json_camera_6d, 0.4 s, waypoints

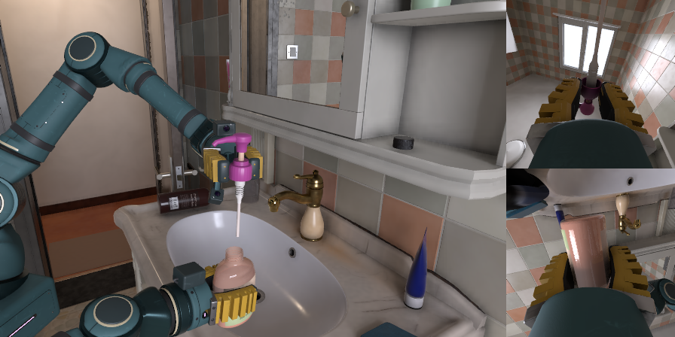R -30 189 553, 75 -6 66, -66 -23 72, 48. L -23 0 513, 30 28 -91, 95 -8 29, 25. Camera 481, 0 -95 -31
{"right": {"position": [-0.030, 0.189, 0.553], "rotation": [-0.110, 0.971, 0.214, -0.655, -0.233, 0.719], "gripper": 0.048}, "left": {"position": [-0.023, 0.000, 0.513], "rotation": [-0.012, 0.956, 0.294, 0.954, -0.077, 0.291], "gripper": 0.025}}

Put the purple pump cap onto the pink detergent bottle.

{"right": {"position": [-0.030, 0.188, 0.553], "rotation": [-0.110, 0.971, 0.214, -0.655, -0.232, 0.719], "gripper": 0.039}, "left": {"position": [-0.033, 0.003, 0.506], "rotation": [0.034, 0.958, 0.283, 0.956, -0.113, 0.269], "gripper": 0.018}}
